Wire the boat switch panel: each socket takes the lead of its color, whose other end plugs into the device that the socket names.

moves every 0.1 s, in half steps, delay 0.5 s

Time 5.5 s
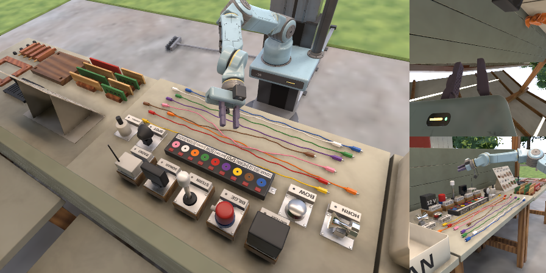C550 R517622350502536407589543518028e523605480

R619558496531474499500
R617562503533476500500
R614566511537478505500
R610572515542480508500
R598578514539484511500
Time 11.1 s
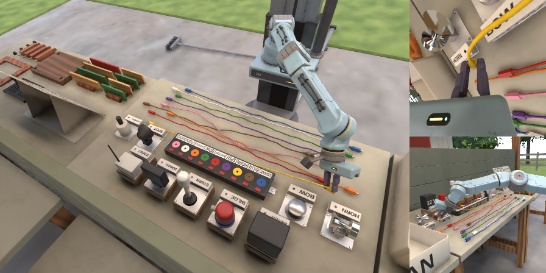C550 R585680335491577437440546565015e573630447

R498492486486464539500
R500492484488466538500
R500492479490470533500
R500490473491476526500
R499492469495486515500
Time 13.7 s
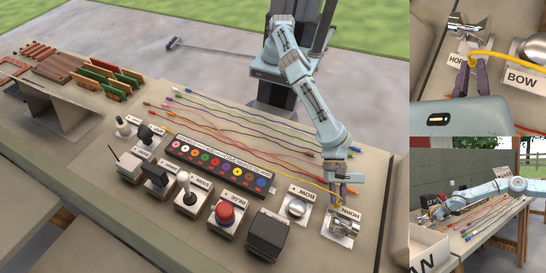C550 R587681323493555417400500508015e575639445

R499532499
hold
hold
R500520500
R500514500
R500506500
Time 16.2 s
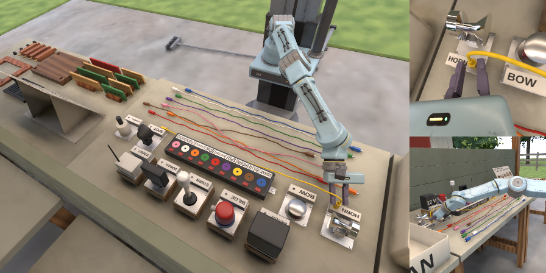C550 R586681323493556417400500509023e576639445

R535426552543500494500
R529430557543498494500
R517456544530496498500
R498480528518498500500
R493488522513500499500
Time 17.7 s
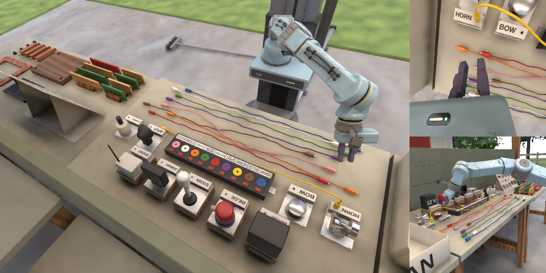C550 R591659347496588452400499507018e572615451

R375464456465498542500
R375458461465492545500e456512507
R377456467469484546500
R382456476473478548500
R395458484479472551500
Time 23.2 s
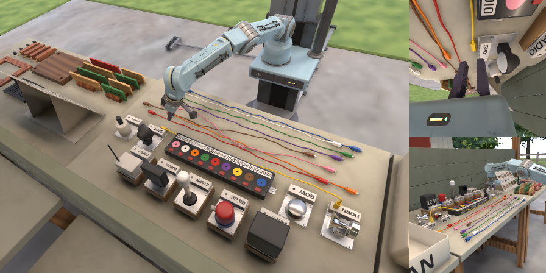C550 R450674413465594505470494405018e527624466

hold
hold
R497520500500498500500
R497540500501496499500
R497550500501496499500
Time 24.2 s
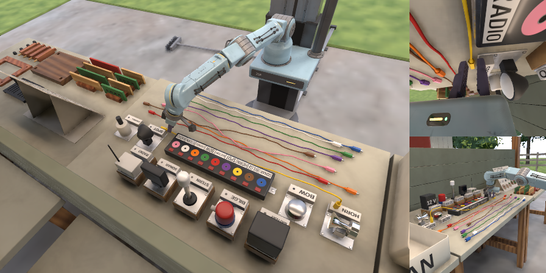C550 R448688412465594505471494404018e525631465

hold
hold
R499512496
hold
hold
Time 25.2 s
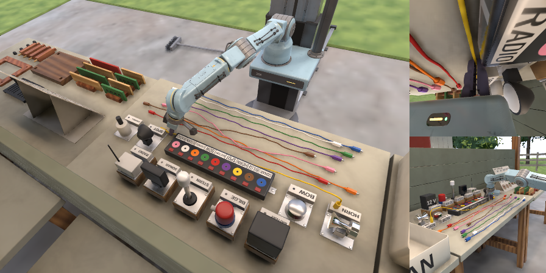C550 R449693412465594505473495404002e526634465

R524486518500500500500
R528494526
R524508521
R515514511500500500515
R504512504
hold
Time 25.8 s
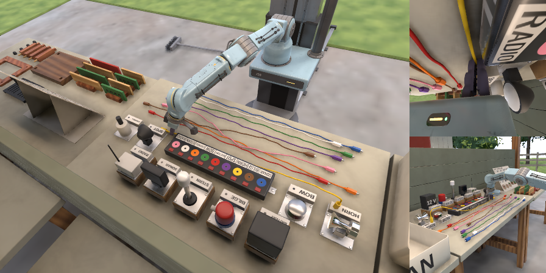C550 R450692413466594504473494404002e528629464

R501504501
hold
R499504499
R498502494
R498492494
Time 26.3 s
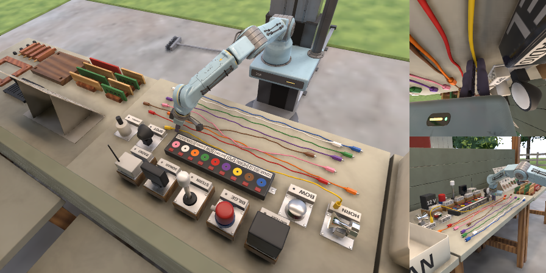C550 R455692417465594504473494404008e535621462

R499476496500500500505
R500454500
R499444501
R499462501
R500486500
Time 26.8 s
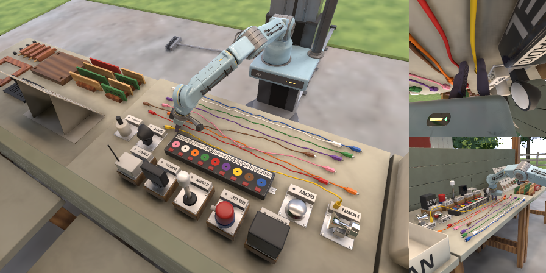C550 R455692416466594504473494404017e535622462

hold
hold
R484498503503498503500
R470496508507496507500
R461498513513494512500
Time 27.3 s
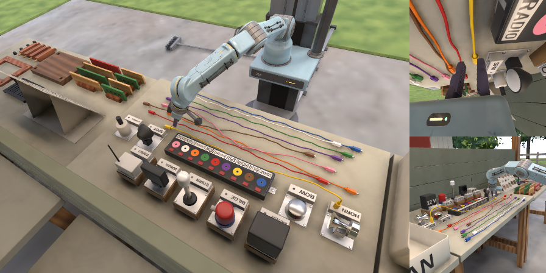C550 R454682416466594504473494404022e535618463

R464502511515494514503
R471508507509496510500
R478508506
R489504502501498501500
hold
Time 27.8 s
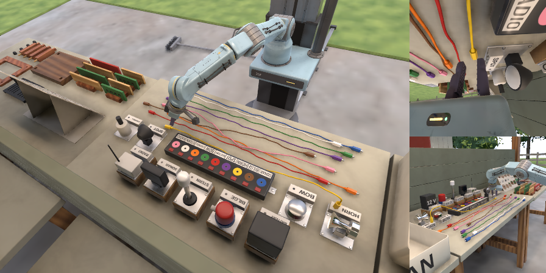C550 R449681418461592508476498403022e532621464

R500500500
hold
hold
hold
R500518497499502501500
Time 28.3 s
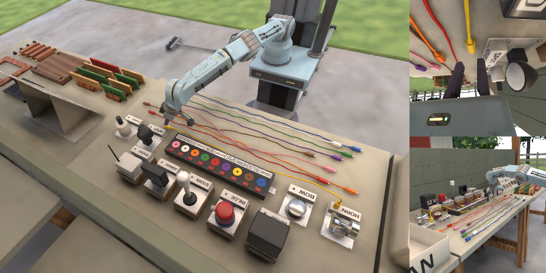C550 R444683419456589511478502402025e530625464

R500534494499504501500
R500542494
R499534499500502500500
R500528500
R500520500
hold
R500504500500500500475
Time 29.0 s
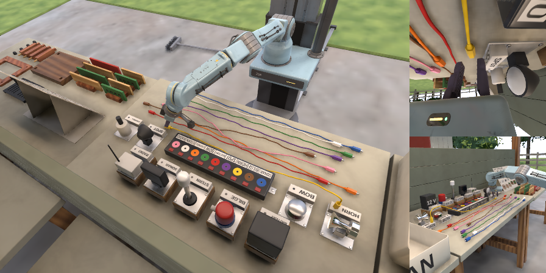C550 R444687418456589512477501403025e530629463

hold
hold
hold
hold
hold
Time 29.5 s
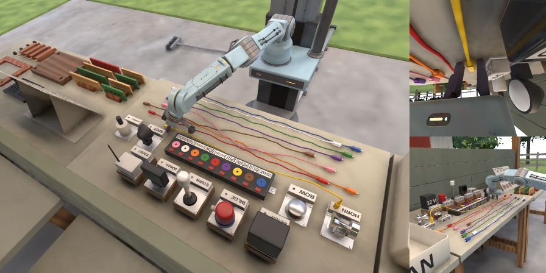C550 R444692418456589512476501403025e529631462

hold
hold
R503484497
R510460496495504497500
R523442490484514488500
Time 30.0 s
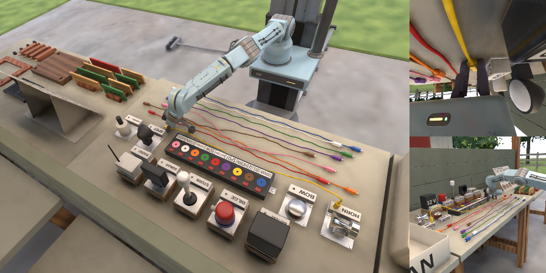C550 R445692418456589512476502403015e529631462

R537440478471522480500
R549452465466526474500
R558466454465528472500
R562480450465528472500
R568486450463528474500
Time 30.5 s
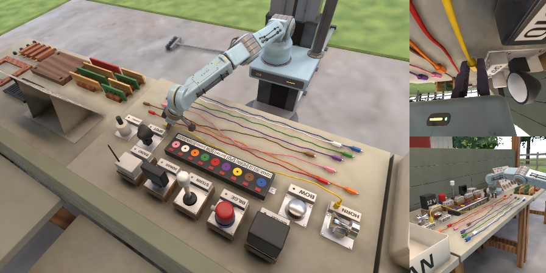C550 R446687418458590510473499404015e530628463

R570486449463528474500
R568488450466528474500
R568488450465528472500
R570486449463528474500
R565484450463526474500
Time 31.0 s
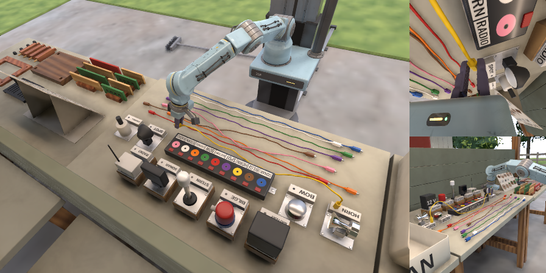C550 R461677407480597488447479418015e532617466

R564486449465526475500
R563484447465528475500
R561484446465528475500
R558484445463528474500
R559484443463526474500
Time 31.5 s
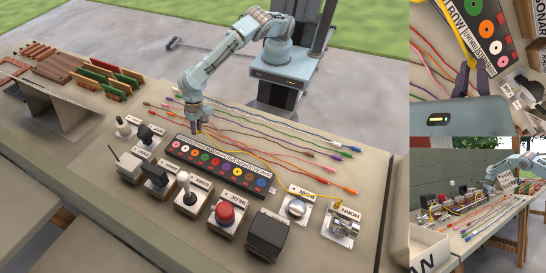C550 R479674393496591459422472444015e539606467

R554484441465526475500
R550484436463528474500
R546488435463528474500
R538496437469524477500
R527516444481514485500e496536480
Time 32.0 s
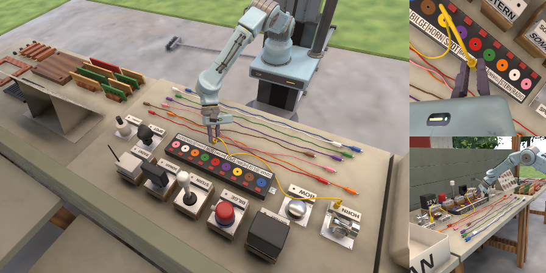C550 R496670379501573431405479476015e545598469

R520534453e499544474
R510536469e499538477
R505528482499500501500e498526486
R500516494
hold
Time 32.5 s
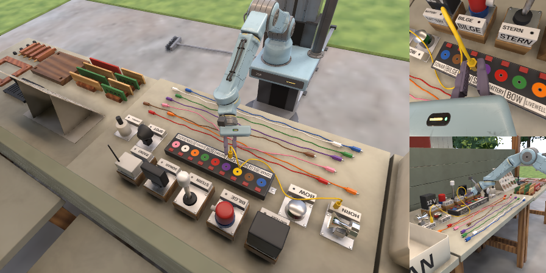C550 R509669360496548413400499504015e545601467

hold
hold
hold
hold
R511508501
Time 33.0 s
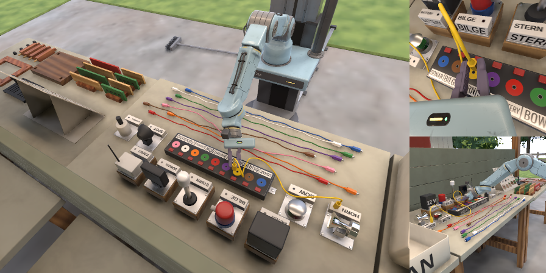C550 R511675356496547412400499504015e544607463

R521518503
R515518502
R504514502
R500512500
R501514499
R500516500
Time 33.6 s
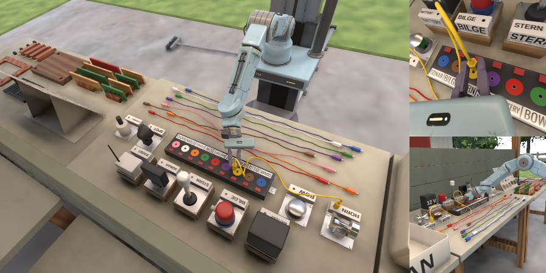C550 R512676356496547412400499504015e545607463

R499520501
R500520500
hold
hold
R500522500
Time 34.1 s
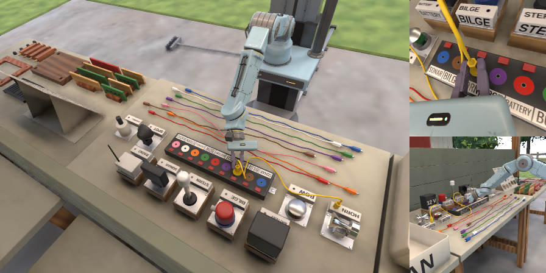C550 R513679356496547412400499504015e546608462

R500526500
R500530500
R499534499
hold
hold
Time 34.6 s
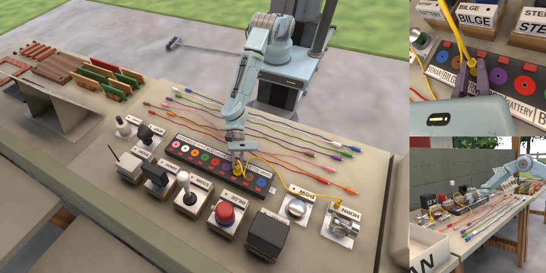C550 R513680356496546411400499504015e546609462

hold
hold
R500520500
R500512500
R500506500
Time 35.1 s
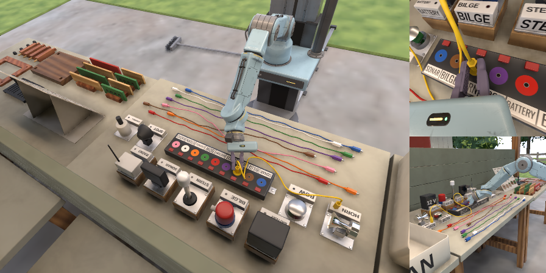C550 R513681356496545411400499504015e546610461

R500498500
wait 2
R500498500501500501510
R500498500500500500508
R501498501
hold
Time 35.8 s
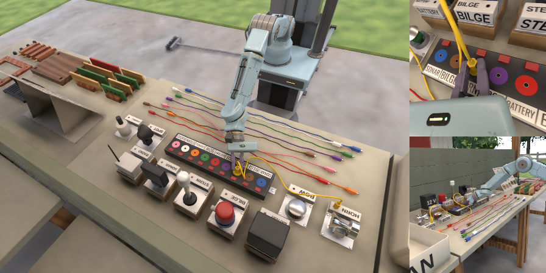C550 R513681356496547412400499504015e546609462

hold
R497500503
R495500507
R496496522
R498492534503500503500
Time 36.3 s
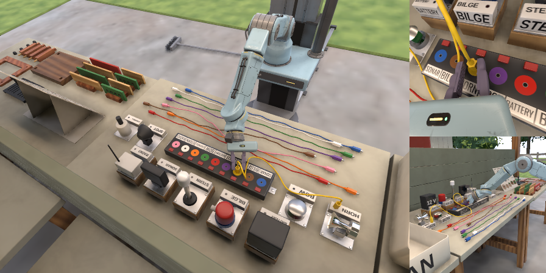C550 R513681356496547412400499504023e546609462

R490484531505490514500
R482482516508480527500
R472482511512474538500
R475480508513472542500
R475480508512472543500
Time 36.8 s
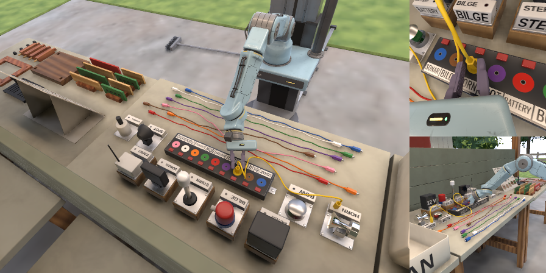C550 R513680359496547412400499504023e546607463

R475480508512470543500
R475480508512470543500
R474478510512470543503
R477478510516472542500
R477478510519474542500
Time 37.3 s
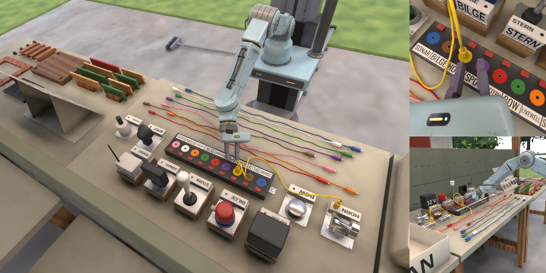C550 R508675364498553415405474485023e546603465

R471470512522478537500
R457460524527482530500
R438462547531490523500
R421472570534498518500
R411494584537502515500
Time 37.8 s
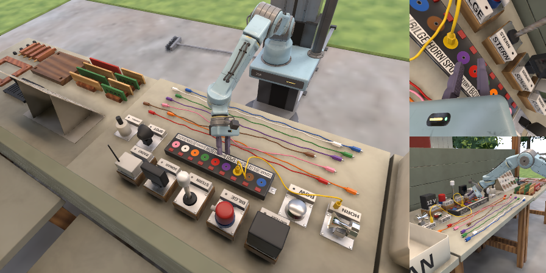C550 R501670366498562422430443456026e548602465

R408512590537502515500
R410522591536500513500
R408522592536500513500
R409520594537502515500
R411522593537502515500
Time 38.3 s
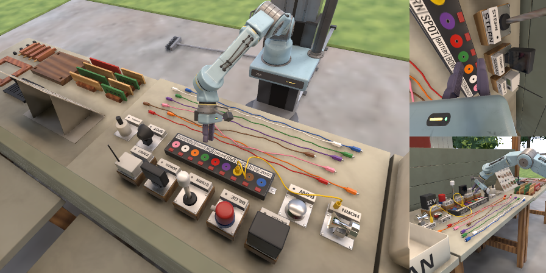C550 R487661377490579440454443432026e548602465

R409520594537502515500
R408520592537502515500
R408520592537502515500
R409520594537502515500
R414522596537500515500
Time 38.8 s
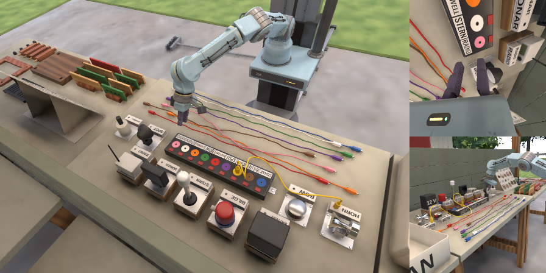C550 R462665401477593470460463416026e538608466

R421526589533500513500
R437536567521500508500
R454544541
R473540521
R484530509
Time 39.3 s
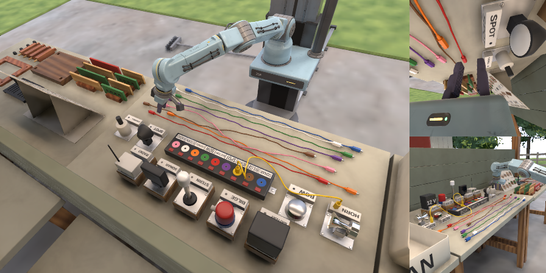C550 R435670429463592507462492408026e521623472

R496516501
R499506501
hold
hold
R500520500
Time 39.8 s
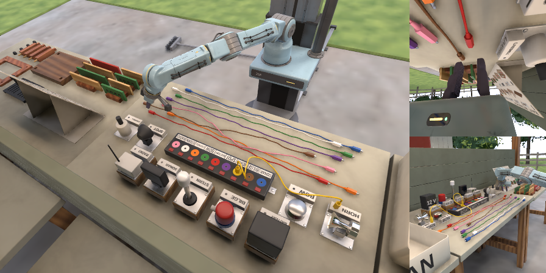C550 R422679442458589519462502407026e513632476

R501538499
R501546499
R500540500
R500532500
R500522500
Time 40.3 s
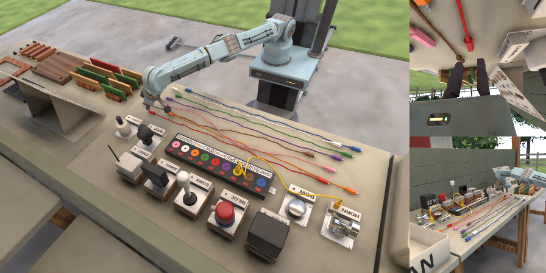C550 R422681443458589519463502407026e512633476

R500510500
hold
R500504500499500501474
hold
R500504500500500500500
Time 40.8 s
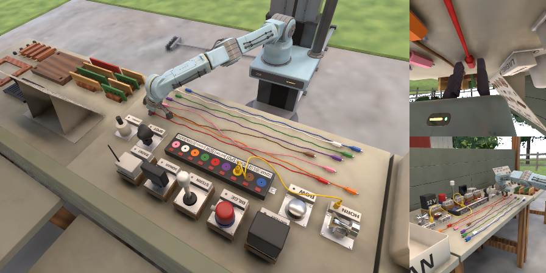C550 R422692443458589518463502407026e513638474

hold
hold
hold
hold
hold
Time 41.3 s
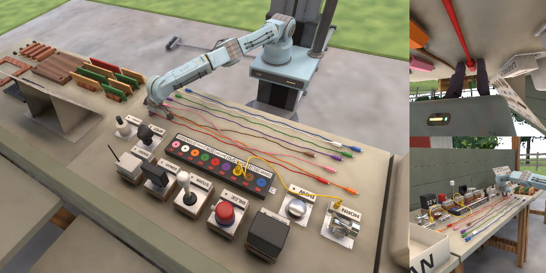C550 R422692443457589518463501407016e514637474

R503484497
R510460494496502498500
R529436485484512491500
R547430472470522484500
R559440453463526479500
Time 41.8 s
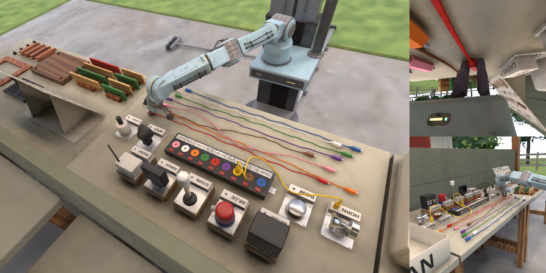C550 R422692443457589519463502407015e514637474

R570458438462526478500
R574472429460526476500
R578474425460526476500
R578474428462528478500
R581474428462528478500
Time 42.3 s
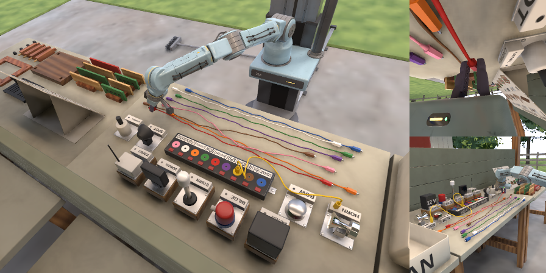C550 R429679438466594509452491413015e518624474

R579474430462528478500
R579474430460526476500
R578474428462526478500e541452504
R575472428462526478500
R574472426460528479500
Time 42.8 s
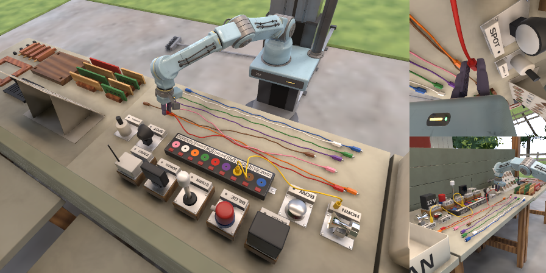C550 R449671419484597480429475435015e529611471

R571470423460528479500
R567472422462526478500
R561472419462526478500
R554474417460528479500
R549484416461528481500
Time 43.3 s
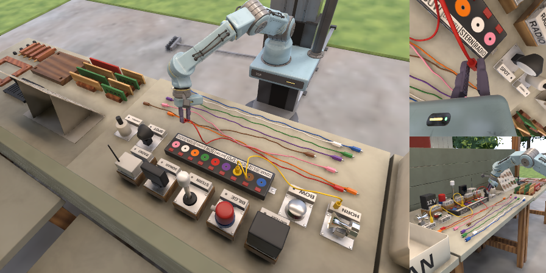C550 R468665402493588452411473462015e538600471

R534516427463526479500
R520550442466522482500e475534490
R506568468478514490500e468538491
R499566487492506497500e478536487
R499552496
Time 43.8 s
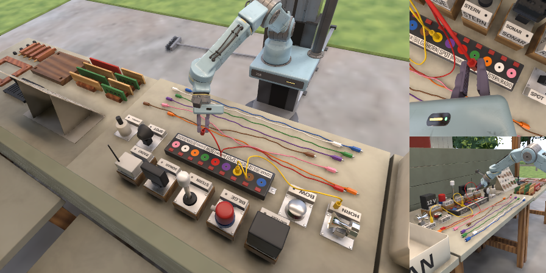C550 R486658380493566425401484496015e547595470

R497538500
R499520501
hold
hold
hold
